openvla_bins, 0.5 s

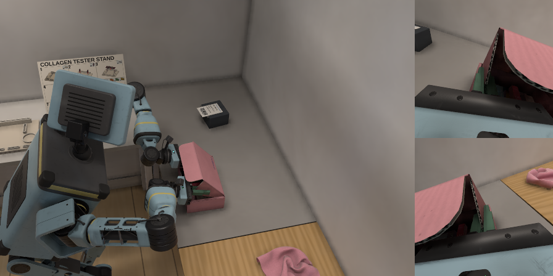R -3 218 1717, 96 7 29, 14 74 -66, 3. L -54 78 1868, 92 -1 39, 30 63 -71, 3. Base. Camera 1464, 5 -72 -69

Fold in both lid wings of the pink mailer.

128 128 128 128 128 128 0 127 129 127 128 128 127 46 128 128 128
